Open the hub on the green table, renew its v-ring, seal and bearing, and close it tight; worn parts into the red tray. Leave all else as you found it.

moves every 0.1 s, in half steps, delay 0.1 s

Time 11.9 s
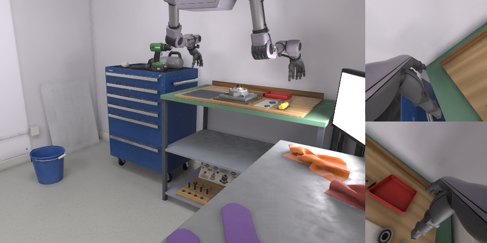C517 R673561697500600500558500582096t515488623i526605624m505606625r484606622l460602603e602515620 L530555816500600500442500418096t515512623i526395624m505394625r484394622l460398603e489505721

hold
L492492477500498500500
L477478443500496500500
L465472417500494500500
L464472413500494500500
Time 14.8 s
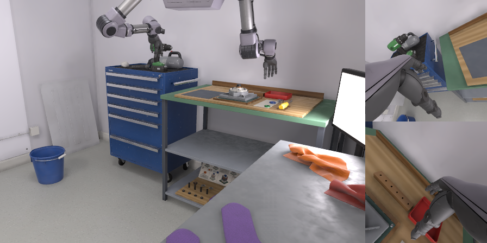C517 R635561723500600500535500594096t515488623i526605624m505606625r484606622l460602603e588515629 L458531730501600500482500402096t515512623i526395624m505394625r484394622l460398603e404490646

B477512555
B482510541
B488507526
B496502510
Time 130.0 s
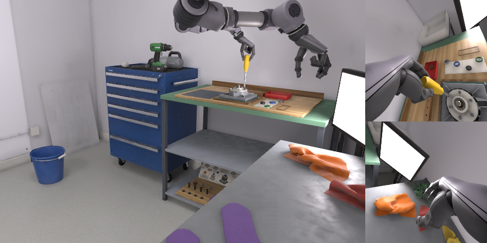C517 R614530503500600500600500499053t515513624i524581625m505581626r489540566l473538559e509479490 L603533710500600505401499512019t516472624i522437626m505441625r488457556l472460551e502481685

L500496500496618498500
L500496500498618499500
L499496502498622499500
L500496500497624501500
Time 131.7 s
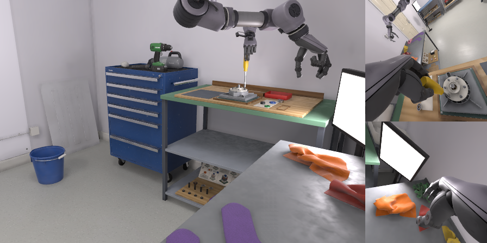C517 R614530503500600500600500499053t515513624i524581625m505581626r489540566l473538559e509479490 L603533710504600498520501598019t516472624i522437626m505441625r488457556l472460551e547466689

L498508499502406501500
L495506498500382500500
L495506496499376497500t505462483m500511495
L498506495499378497500
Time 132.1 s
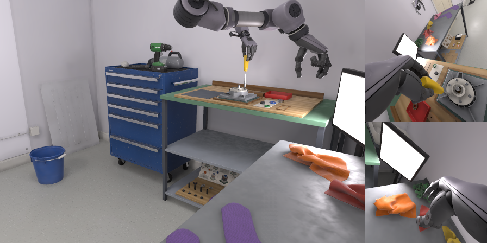C517 R614530503500600500600500499053t515513624i524581625m505581626r489540566l473538559e509479490 L603533711503600503455499589019t515472624i522437626m505441625r488457556l472460551e527472694

L498506495499380497500
L499508497499384497500
L499506497499384497500
L500506496501382498500
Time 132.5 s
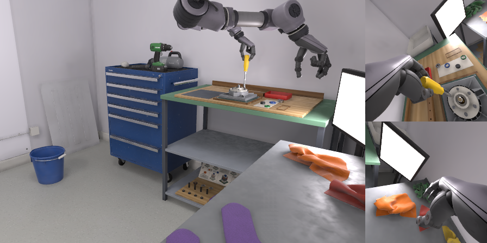C517 R614530503500600500600500499053t515513624i524581625m505581626r489540566l473538559e509479490 L603533711501600504403500522019t515472624i522437626m505441625r488457556l472460551e505477692

L500506496503380499500
L499506497503376499500
L500506500503380499500
L500506500502378501500
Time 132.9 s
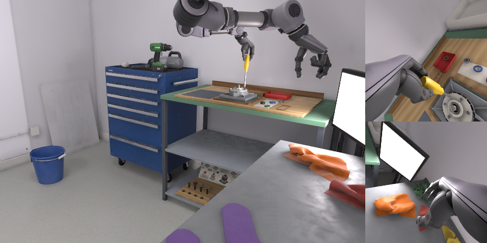C517 R614530503500600500600500499053t515513624i524581625m505581626r489540566l473538559e509480490 L603533711498600503420500440019t514472624i522437626m505441625r488457556l472460551e505487672

L499506497502376501500
L498506499503376503500
L498506499503378503500
L498506499501376503500
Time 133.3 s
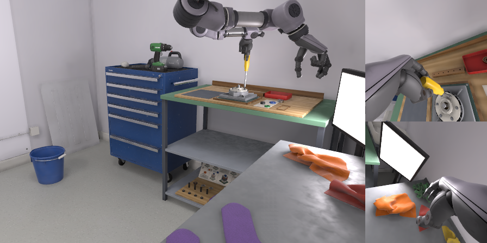C517 R614530503500600500600500499053t515513624i524581625m505581626r489540566l473538559e509480490 L603533711496600500497500400019t514472624i522437626m505441625r488457556l472460551e524489658

L496506498501380503500
L495506498501418503500
L495506498501464503500
L495506498
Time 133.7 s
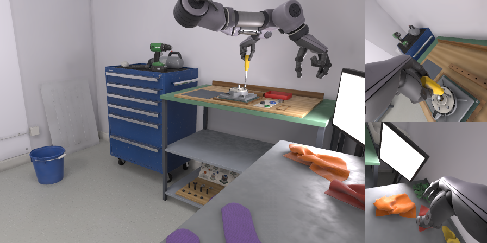C517 R614530503500600500600500499053t515513624i524581625m505581626r489540566l473538559e509480490 L603533711497600498562500421019t514472624i522437626m505440625r488457556l472460551e545481659

hold
hold
L498500499
L498496499499502502500
L500496500499540502500
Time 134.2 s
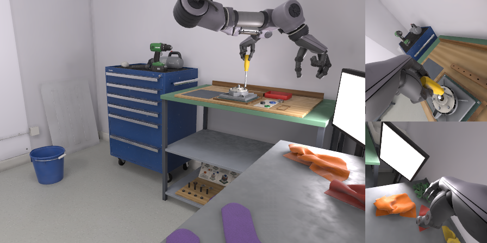C517 R614530503500600500600500499053t515513624i524581625m505581626r489540566l473538559e509480490 L603533711496600498562501422019t514472624i522437626m505440625r488457556l472460551e545481659

L502496501500586500500
L499500497500612500500
L499500497501622498500t508462483m500512494
L500498500501622498500
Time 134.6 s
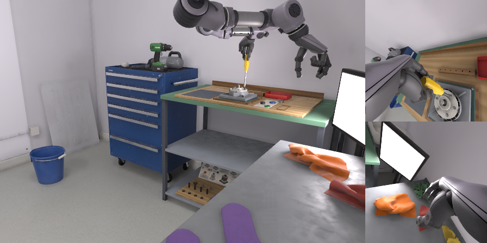C517 R614530503500600500600500499053t515513624i524581625m505581626r489540566l473538559e509479490 L603532711494600500505500400019t514472624i522437626m505440625r488457556l472460551e533487657

L500498500501624498500
L500498500501624498500
L500498500499622497500
L500498500499624497500
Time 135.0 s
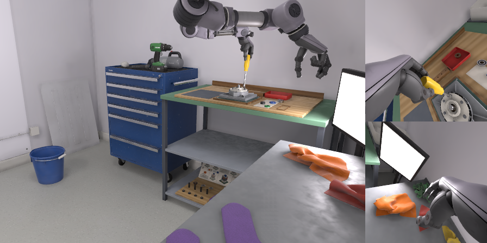C517 R614530503500600500600500499053t515513624i524581625m505581626r489540566l473538559e509479490 L603532711496600505425500433019t517472624i522437626m505441625r488457556l472460551e511489665

L500496500498624499500t504462483m500511495
L498496499496618498500
L498496499496620498500
L497496501496618498500
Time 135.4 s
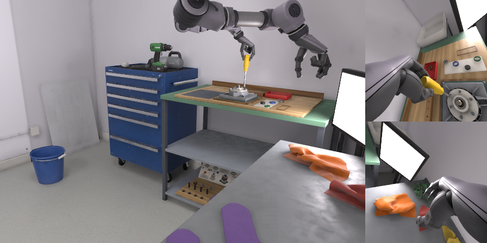C517 R614530503500600500600500499053t515513624i524581625m505581626r489540566l473538559e509479490 L603532710500600506401499516019t516472624i522437626m505441625r488457556l472460551e502481686

L502496501496618498500
L501496503496620500500
L500496500497620501500
L500496500497620501500
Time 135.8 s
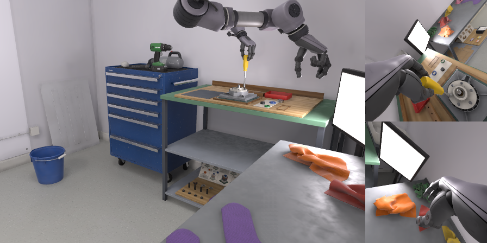C517 R614530503500600500600500499053t515513624i524581625m505581626r489540566l473538559e509480490 L602532711504600503448500585019t516472624i522437626m505441625r488457556l472460551e516473696

L500498500497622501500
L501496498497592501500
L502496495498546504500
L498498499
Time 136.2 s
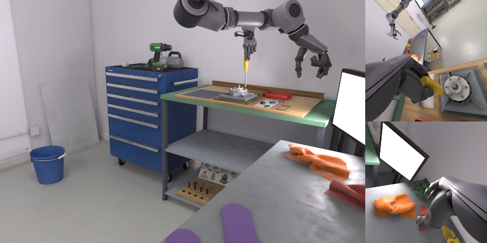C517 R614530503500600500600500499053t515513624i524581625m505581626r489540566l473538559e509480490 L603532711506600498518501598019t516472624i522437626m505441625r488457556l472460551e544467690

hold
L500498500
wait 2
L500500500
L500502500
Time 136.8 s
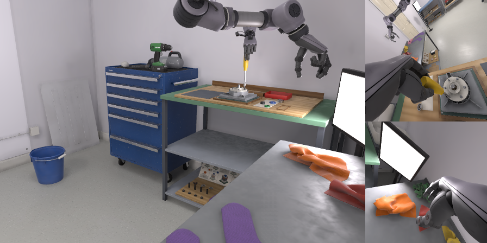C517 R614530503500600500600500499053t515513624i524581625m505581626r489540566l473538559e509479490 L602532711504600498520501598019t516472624i522437626m505441625r488457556l472460551e546466689

L498506499498502499500
L498508499498500499500
L498508499500468500500
L498508499502420501500
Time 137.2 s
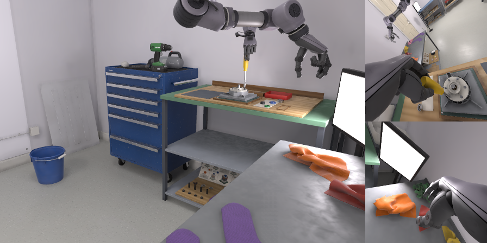C517 R614530503500600500600500499053t515513624i524581625m505581626r489540566l473538559e509479490 L603533710505600498517501598019t516472624i522437626m505441625r488457556l472460551e547466689

L494508499500390500500
L495508496498378499500
L498506495498380499500
L498508495499378497500
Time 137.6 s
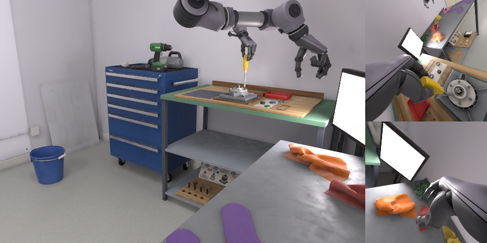C517 R614530503500600500600500499053t515513624i524581625m505581626r489540566l473538559e509479490 L603533711503600503443500582019t515472624i522437626m505441625r488457556l472460551e522473695

L499508497499382497500
L500508496499384497500
L500508496501384498500
L499508497503380499500
